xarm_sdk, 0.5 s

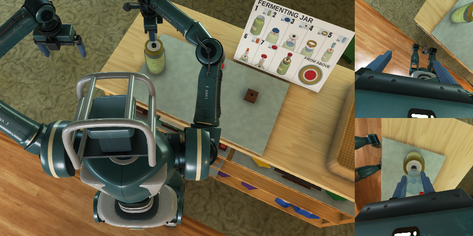R 554 -43 265, 1 1 -100, 100 6 1, 35. L 352 223 418, 0 0 -100, 0 -100 0, 110. Base. Camera -239 -152 1292, 39 0 -92, 2 -100 0
right.set_servo_cartesian([554.1, -42.6, 265.1, 179.6, -0.5, 93.6])
right.set_gripper_position(272)
left.set_servo_cartesian([352.5, 222.8, 417.9, -180.0, -0.1, 0.1])
left.set_gripper_position(850)
base.move(0.0, 0.0, 0.0)

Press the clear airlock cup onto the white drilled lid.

right.set_servo_cartesian([554.2, -43.7, 255.7, 179.6, -0.6, 93.7])
right.set_gripper_position(193)
left.set_servo_cartesian([352.5, 222.6, 417.9, -180.0, -0.1, 0.1])
base.move(-0.2, 0.1, 0.0)
